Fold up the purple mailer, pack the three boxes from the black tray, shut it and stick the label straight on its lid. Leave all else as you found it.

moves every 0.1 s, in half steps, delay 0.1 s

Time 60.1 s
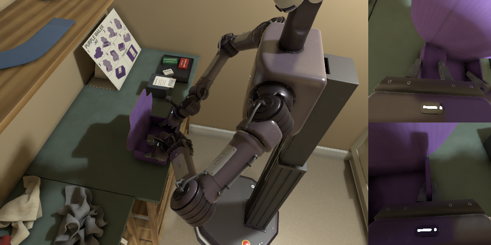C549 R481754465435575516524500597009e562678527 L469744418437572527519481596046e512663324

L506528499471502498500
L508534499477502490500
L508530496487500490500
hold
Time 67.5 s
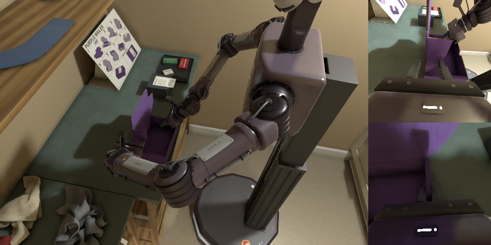C549 R481754465436575515523500597009e562678527 L460730416519550584597500478046e506648324

L503498460
hold
hold
hold
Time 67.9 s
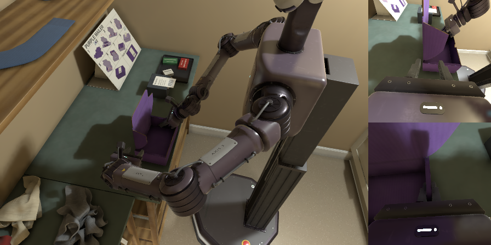C549 R481754465436575515523500597009e562678527 L460730408519550584597500478046e507647322

hold
L507500500499494502488
L526502499491470498500e534492458
L546504495482446497500
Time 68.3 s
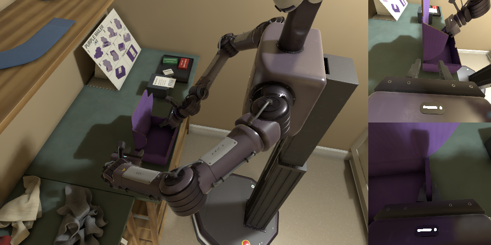C549 R481754465436575515523500597009e562678527 L461731408515551584598500482046e511646317

L556500495480432497500
L557502498478424496500
L550504500480418493500
L538508506484414488500
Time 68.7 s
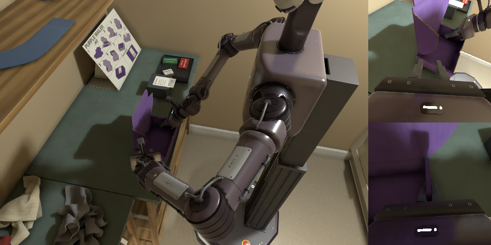C549 R481754465435575515523500597009e561678527 L472732407475564573594497535034e526644305

L527512510488410483500
L519518514492408481500e452540541
L511526516492414484488e435552564
L497542518492432491500e438564576
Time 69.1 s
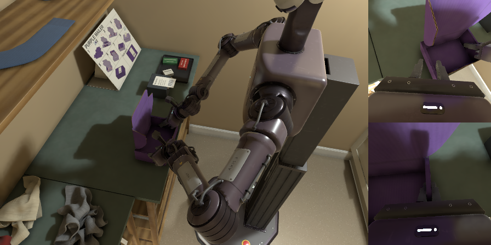C549 R481754465436575515523500597009e562678527 L478735409446575539550492586034e518652312

L482556517492452501500e451566576
L474566515490474507500e460550570
L473562512491492508476
L485534506495500506500
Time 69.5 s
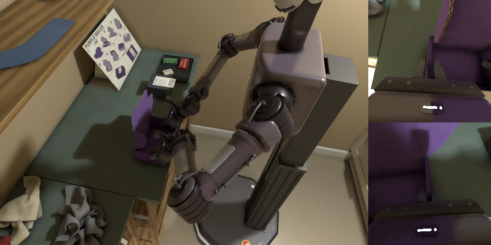C549 R481754465436575515523500597009e562678527 L473748413436576515522498598015e510662327

hold
L500510500
L500510500500500500496
hold
hold
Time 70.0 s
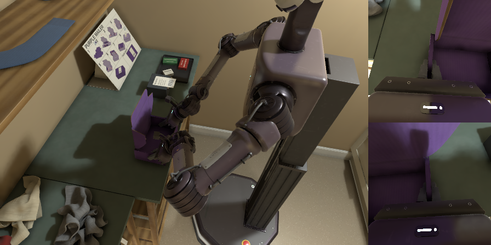C549 R481754465436575515523500597009e562678527 L472749413435574515522500597009e509662327

R490492493500500503519
R484476491499500502500
R508440489488500499500
R539408492481498498540
R544410515485478506533
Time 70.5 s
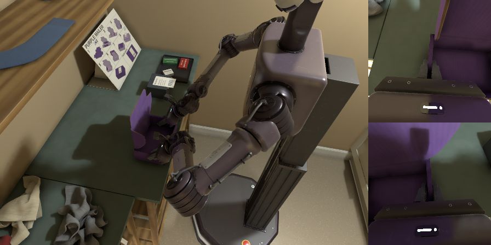C549 R482746464437576512523504597031e569679530 L472749413434574515522500598009e509662328

R530422527488458519500
R514438531491448528500
R503450530493446532500
R498454529495446534500
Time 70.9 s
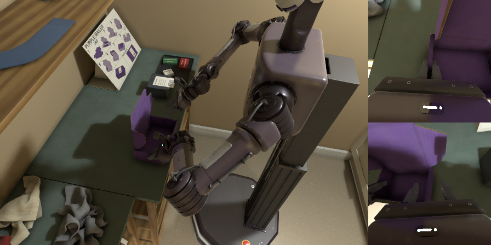C549 R488730469427566484491513599056e583662545 L472749413434574514522500598009e509663328

R498454529496444535500
R500456527495444534500
R496454525492444534500
R487452520489444532500
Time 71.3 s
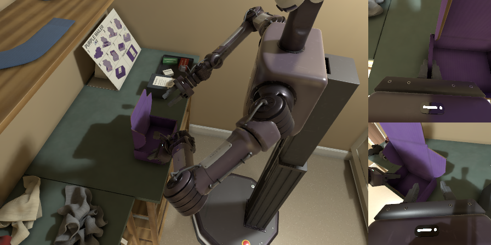C549 R487721475426546451448508585056e593652549 L472749413434574514522500598009e509662328

R478450513486446529500e474494501
R466448502478446526500e445510494
R454446495473444522500
R444446485470444520500
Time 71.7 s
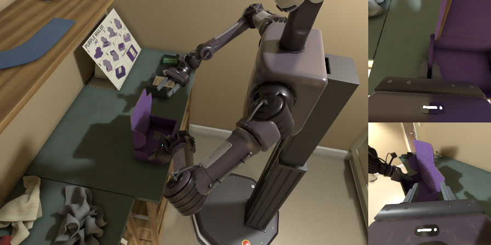C549 R481710478446523419417503556056e582654548 L472749413434574514521500598009e509663328

R440446477470450517500
R451458458478464513500
R464474441487478508500
R477488430493490502500
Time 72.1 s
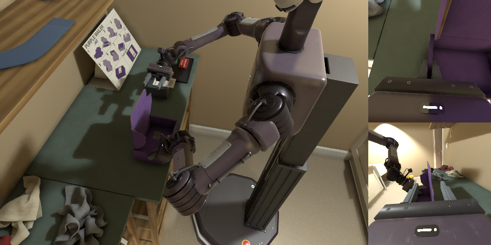C549 R470701473472503404404500528056e565659541 L472749414434574514521500598009e509663328

R484494435499498502460
R493500460500500500460
R501500486500500500460
hold
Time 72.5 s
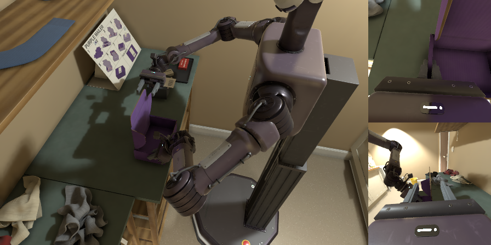C549 R466699460477499403403500523056e558662536 L472749413434574515521500598009e509663328

hold
R503500500500500500460
hold
hold
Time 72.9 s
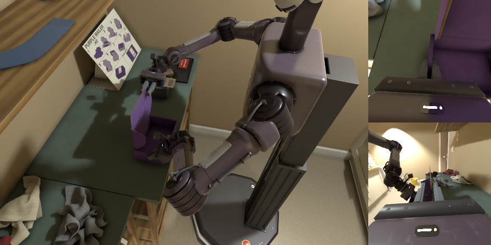C549 R466700460477499403403500523016e558662536 L472749413434574514521500598009e509663328

R500498500
hold
hold
hold
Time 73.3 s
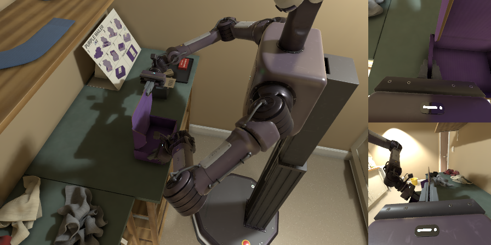C549 R466700460477499403403500523002e558662536 L472749414434574515521500598009e509663328

hold
hold
R501498498
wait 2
R503498500
hold
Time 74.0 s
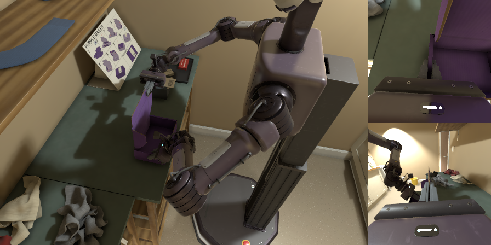C549 R466699460477500403403500523002e558662536 L472749414434574515522500598009e509663328

hold
R510500497505502526500
R518502496513502552500
R521504496514502561500
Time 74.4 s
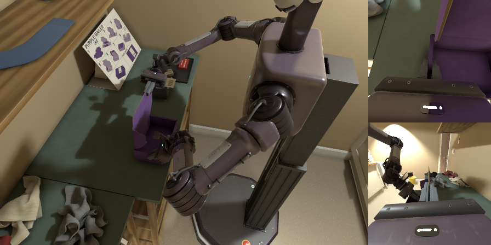C549 R468700460477500403405480523002e559661537 L472749414434574515522500598009e509663328

R518506496515502564500
R516508495516502565500
R514510495518502563500
R512512497516502562500
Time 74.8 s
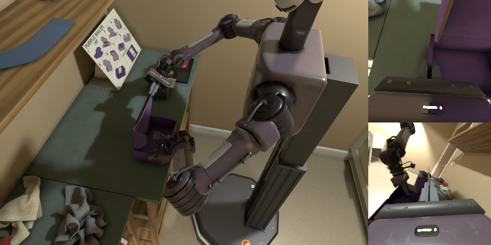C549 R472701459477499403425437518002e560660538 L472749414434574515521500598009e509663328

R511514498515504564500e493490500
R510516497516504565500e491492498
R507516498516504565500e490494497
R505518496516504562500e491498496
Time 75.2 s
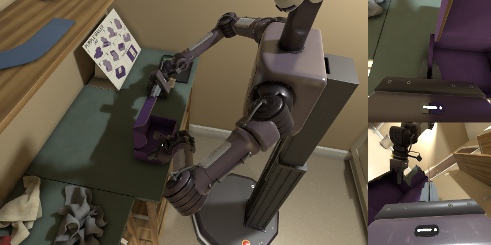C549 R474705458478499402463408509002e559658538 L472749414434574515522500598009e509663328

R502518497516504562500
R501518498515504564500
R500518500515504564500
R497518500515504564500
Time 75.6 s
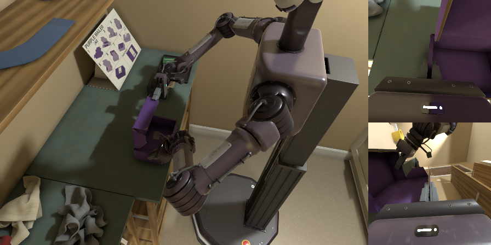C549 R475709458478500402509400498002e556658536 L472749414434574515522500598009e509663328

R496516499515504564500
R493514500513504562500
R493514500513504560500
R492512501511504556500
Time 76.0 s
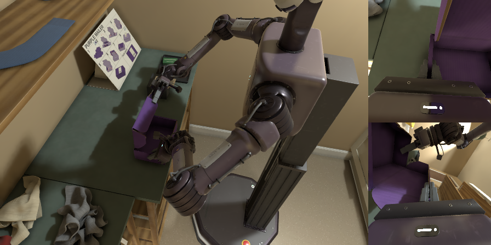C549 R474713459478500403552416488002e553660534 L472749414434574515522500598009e509662328

R493508500509504544500
R498498499501502506500
R505488496489502464500
R510482497485502446500
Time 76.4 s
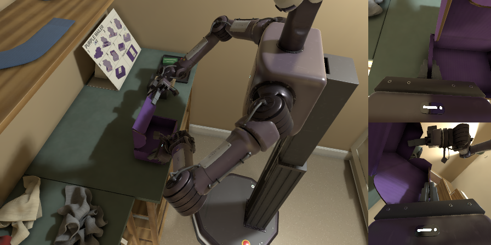C549 R473714459477501403560422485002e552660533 L472749414434574515522500598009e509662328

R510482497484502445500
R507482498485502446500
R504482498486502445500
R504480498485502444500
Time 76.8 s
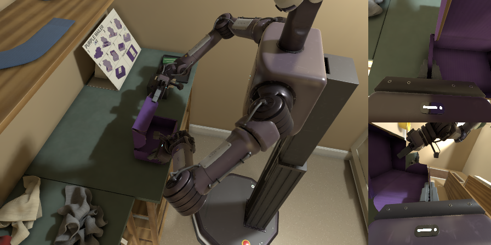C549 R474710458477501403516401495002e556658536 L472749414434574515522500598009e509662327

R503480500485502444500
R501482498485502446500e506500505
R501482498486500449522
R501488498491500468500
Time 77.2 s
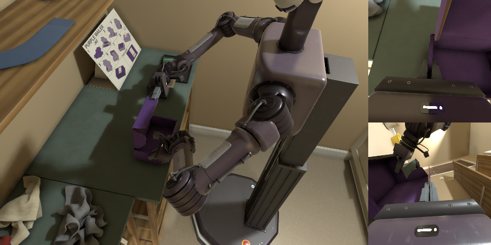C549 R474706458477500403474404506002e558657538 L472749414434574515522500598009e509663327

hold
hold
hold
hold
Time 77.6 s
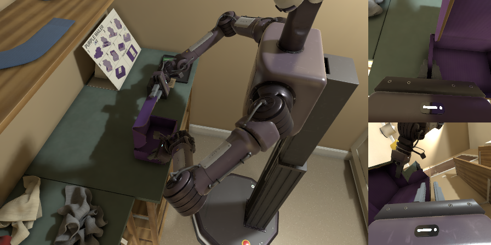C549 R475705458477500403470405507024e559657538 L472749414434574515522500598009e509663328

hold
hold
R511498548498502489500
R519500592497504478522
R513506590502508461500
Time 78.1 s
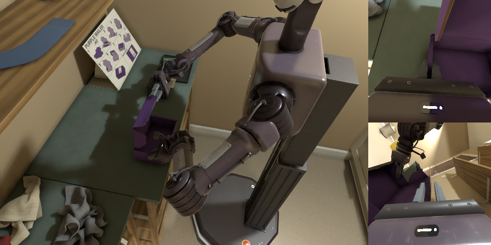C549 R476705465475501403465407508024e564656541 L472749414434574515522499598009e509663328

R500512557505512446500
R489514534508514439500
R489516524510514437500
R489514522510514440500
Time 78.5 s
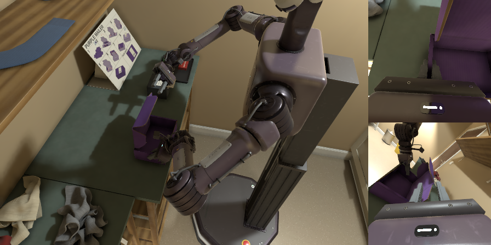C549 R475708477470515406432428510046e567650545 L472749414434574515522500598009e509663328

R489516522510514440500
R488516523511514438500
R486518522510516437500
R479528524510516437500
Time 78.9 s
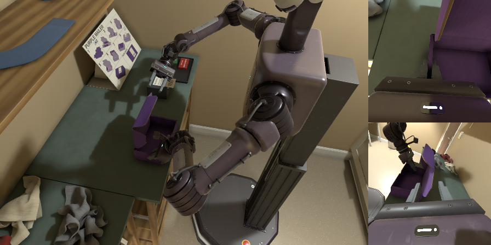C549 R473712483472536411407466516046e564645545 L472749414434574515522500598009e509663328

R472542524510514440500
R456562515507508460500
R446578499503504482500
R459564464
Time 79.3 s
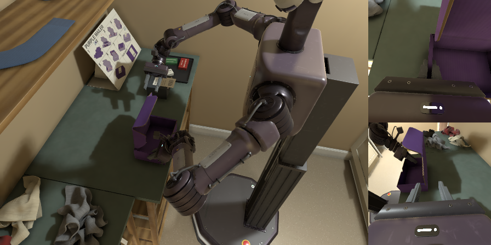C549 R465723487480549415403500523046e549649535 L472749414434574515522500598009e509663328

R482534437
R518512443e503504502
R543502462e525494524
R546498472
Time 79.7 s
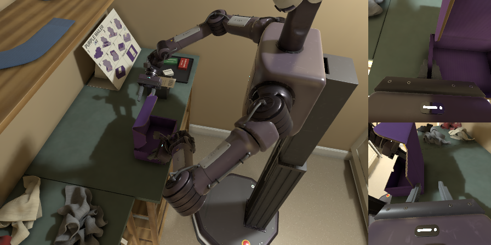C549 R463730477480550416403501524046e549651534 L472749414434574515522500598009e509662328

R536500465
R525500454
R512498447
R499498444
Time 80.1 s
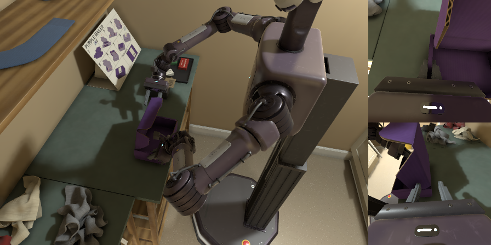C549 R470730470479550416403500524046e552652536 L472749414434574516522499597009e509662327

R489498444
R482498454
R480498473500500500472
R494500485
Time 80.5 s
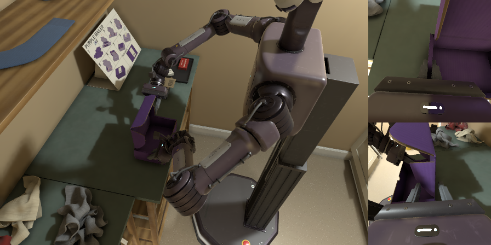C549 R467730460480550416403500524046e548653532 L472749414434574515521500598009e509663328

R506498489499500502464
hold
hold
hold
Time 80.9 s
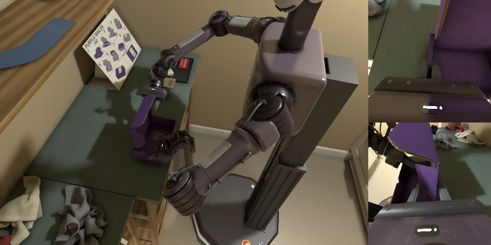C549 R467730458480549415403500523028e548654532 L472749414434574514521500598009e509663328

R501500498
hold
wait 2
R502500497501500498533
R503500500
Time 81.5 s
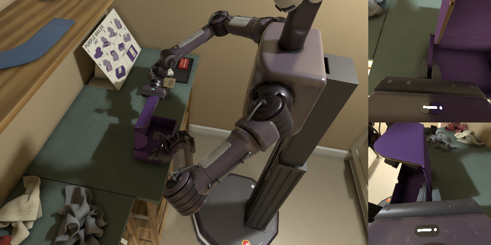C549 R467730459479549416403500524011e548654532 L472749414434574515522500598009e509662328

R502500501
R500500503500500500500
R503498510500500500535
R515498534
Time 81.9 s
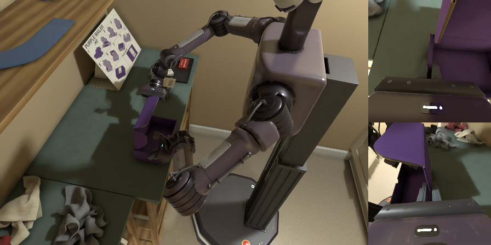C549 R467730459480550416403500524025e548653533 L472749414434574515522500598009e509663328

R527498558
R536500569
R536500565
R523500540
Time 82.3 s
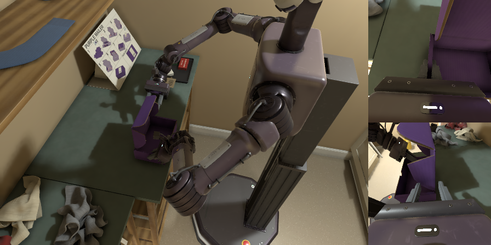C549 R473730472479550416403500524046e556651539 L472749414434574515522500598009e509663328

hold
hold
hold
hold
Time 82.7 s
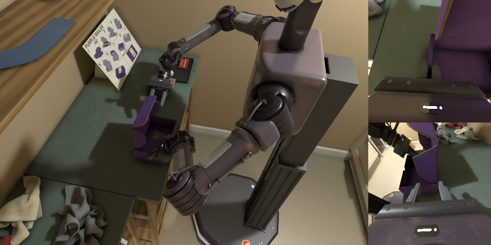C549 R475730475480550416403500524046e556651539 L472749414434574515522500598009e509663328

hold
R530496513511524496500e549484532
R558494526519546492500e601472555 L503508500
R569488531521554488500 L496508512498504499500
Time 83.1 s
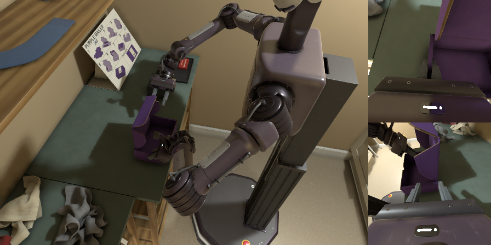C549 R479730477471555422406501535046e561649542 L472749414434574515522500598009e509662328

R561488526521554486500 L490508527
R547492518519554482500 L484508535500504497500
R538494509517554480500 L482508534500506497500
R533496502517554478500 L484508535
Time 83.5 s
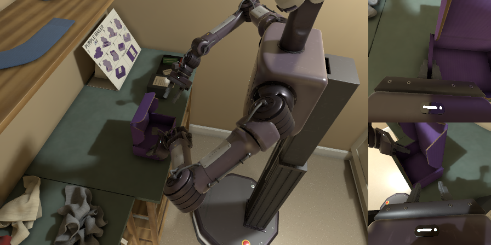C549 R492728482450571451433503574046e584643551 L469749421434574516524500597009e508666332

R528494499515554476500 L486508535501506498500e489510532
R525494496514552475500 L486508535
R525496494513552472500 L485510534
R522496494513554472500e419500485 L492510521498504499500
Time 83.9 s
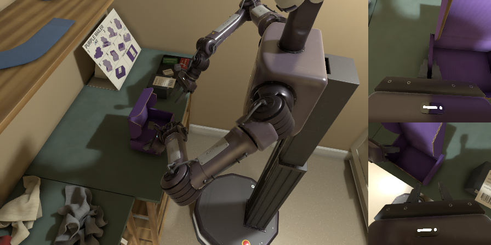C549 R498727481451585480468504595046e579643550 L465749428435574517525500597009e506669338

R521494496514550475500e406498475
R511494498509530484500
R504498498504510495500
hold
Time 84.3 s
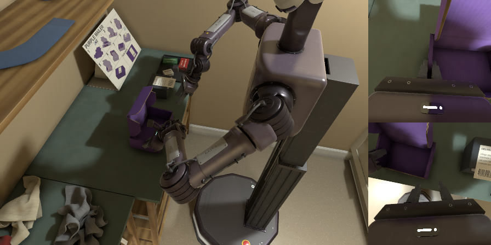C549 R501726481457590496492500600046e567643546 L465749429435574517526500597009e506669339

R502500501
hold
hold
R500500497
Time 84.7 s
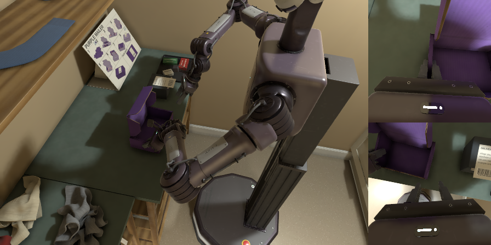C549 R501726481458590496492500600046e567643546 L465749429435574517526501597009e506669339

R497500498
R498500499
hold
hold
B500496502
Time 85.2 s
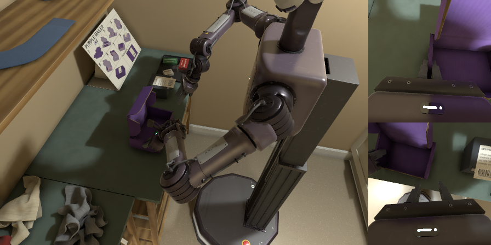C549 R500726481458590496492500600046e567643546 L465749429435574517526500597009e506669339

B500484507
B499470514
B499459518
B499456519
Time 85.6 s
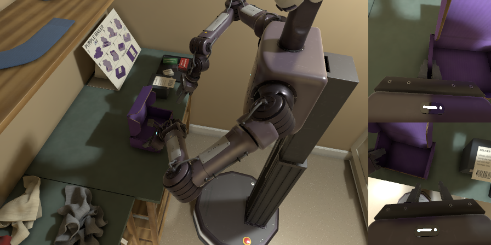C549 R500725483458591496489500599046e566643552 L465749431434574516524500597009e509669343

B499461517
B499473513
B500488506
hold
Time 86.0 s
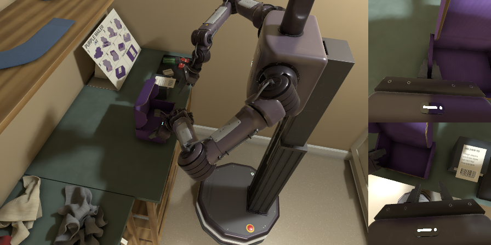C549 R503726498458590492484501599046e563643566 L470749444434574512519501598009e518669355

hold
hold
hold
hold
